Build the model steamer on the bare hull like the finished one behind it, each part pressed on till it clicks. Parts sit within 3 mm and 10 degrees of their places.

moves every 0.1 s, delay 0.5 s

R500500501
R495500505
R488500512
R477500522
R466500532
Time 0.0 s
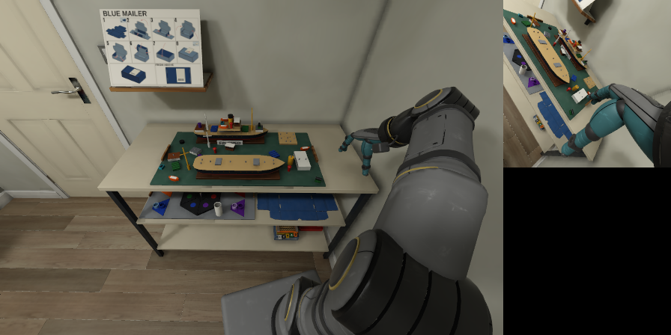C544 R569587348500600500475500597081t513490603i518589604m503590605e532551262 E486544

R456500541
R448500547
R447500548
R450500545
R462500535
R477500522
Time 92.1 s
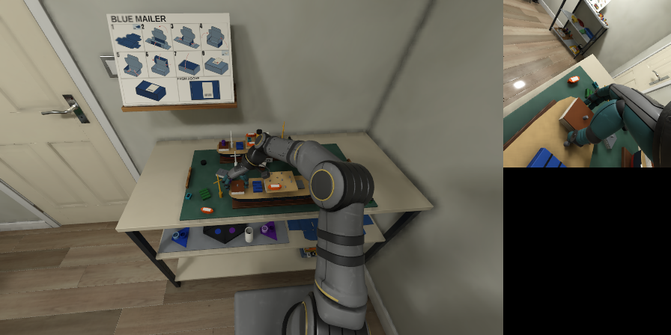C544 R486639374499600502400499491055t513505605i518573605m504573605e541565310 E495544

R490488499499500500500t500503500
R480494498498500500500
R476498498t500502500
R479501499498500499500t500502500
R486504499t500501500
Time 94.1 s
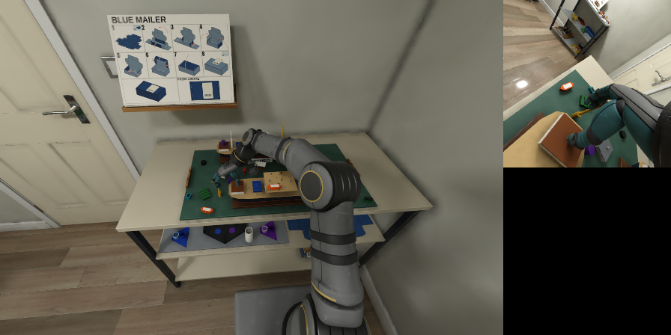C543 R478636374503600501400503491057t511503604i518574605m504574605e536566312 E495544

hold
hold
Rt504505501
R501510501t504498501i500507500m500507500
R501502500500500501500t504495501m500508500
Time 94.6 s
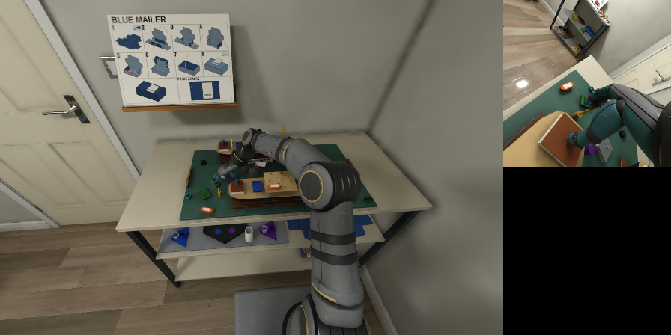C543 R478636374503600501400503491057t512504604i518574605m504574605e536566312 E495544

R501493500t505494501i500506500
R501483499t504495500i500502500
R497474497500506502500t504495500
R488467491500514502500t499498499
R477477485500525501500t497500499
R468496480499535501500
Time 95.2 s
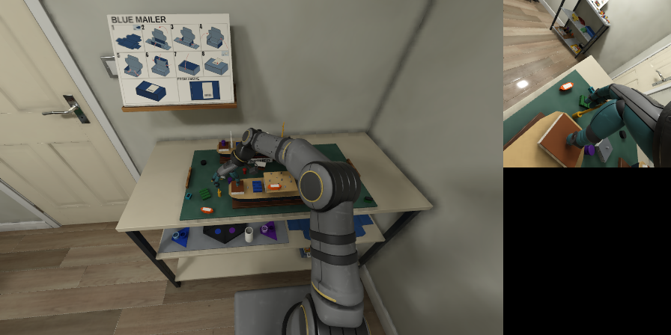C543 R478635373503600501400503491064t512502605i518579605m504579605e536566312 E495544

R462515482499541501500
R461528489500545502500t499500500
R462534501501546502500
R464536513501546502500
R467536523501544502500
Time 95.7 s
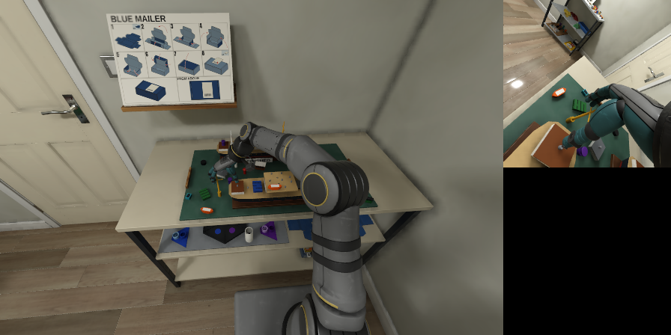C544 R475627371503600501400503502071t515497605i518581605m504581605e536561305 E495544

R470534528501540502500
R476531526502532501500
R483526521502523501500
R490519513502514500500
hold
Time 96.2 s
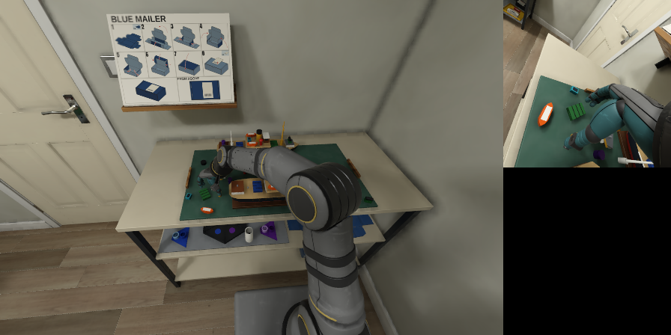C544 R461636368502600499417502556071t513497605i518581605m504581605e526557298 E495544

R499505503
hold
hold
hold
hold
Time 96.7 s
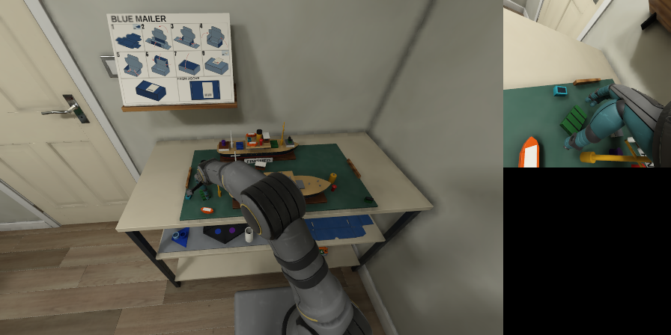C544 R452648376499600499447500585071t513497605i518581605m504581605e508565299 E495544

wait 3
R502505501500501500500t500504500i500495500m500495500
R502509501500502500500
R502514501t500504500i500495500m500495500
R502514501t500504500i500495500m500495500
R502511500t499504500i500495500m500495500
Rt499504500i500495500m500495500
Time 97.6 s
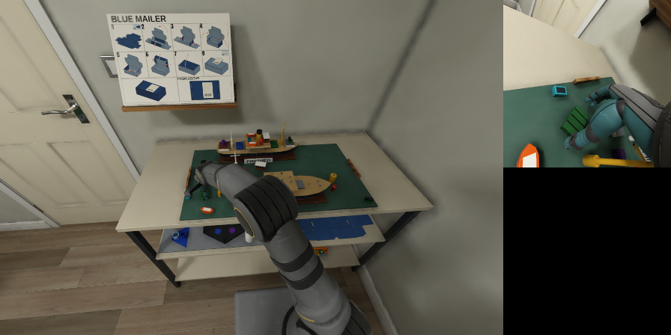C544 R451649377500600500449500586071t513498605i518581605m504581605e506566299 E495544

Rt500504500i500495500m500495500
Rt500504500i500495500m500495500
Rt500504500i500495500m500495500
Rt500499500i500499500m500495500
Rt500503500i500499500m499500500
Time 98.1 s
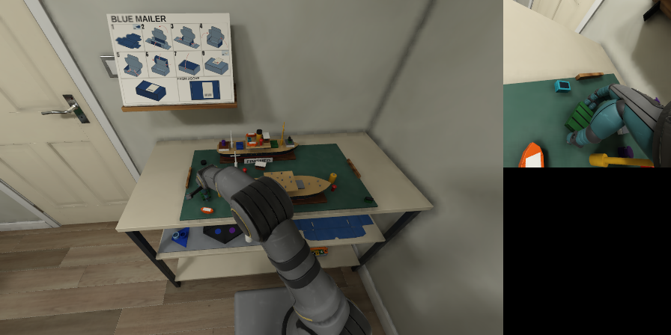C544 R452654377500600500451500587056t513504605i518572605m504573605e505567299 E495544

Rt500508500i500496500m499500500
Rt501513499i500493499m500499499
Rm500497499
Rt501511499i500492499m500495499
Rt500511499
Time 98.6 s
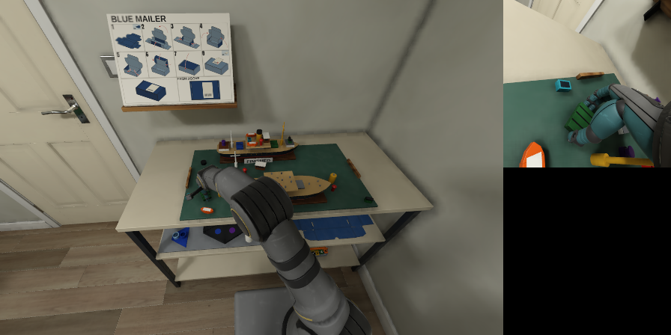C544 R452654377500600500451500587049t513506605i518567605m504567605e505567300 E495544

hold
Ri499492499
R501498501
R501488501
R501475501
R500456500
R501440500
R505426500500501500500
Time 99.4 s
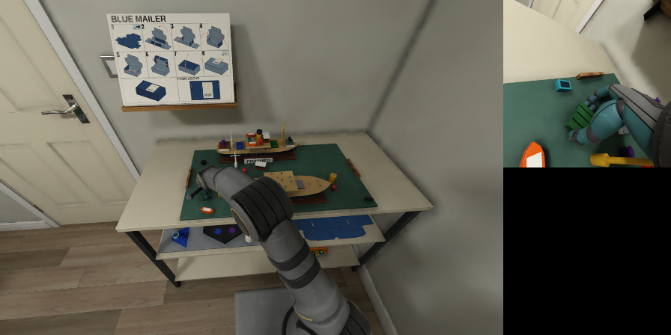C544 R452654377500600500451500587047t513508604i518567605m503568605e505567300 E495544

R513421500500502500500
R530425501500504500500
R549436501500506500500
R567453502500509500500
R579469501499510500500
